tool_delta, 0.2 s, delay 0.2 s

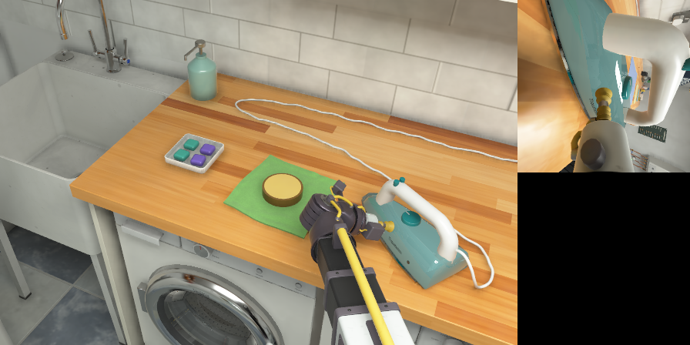R 292 812 783, 84 46 28, 40 -88 24, 0. Camera 867, 1 65 76, 100 -1 0

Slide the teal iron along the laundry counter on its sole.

R497501502
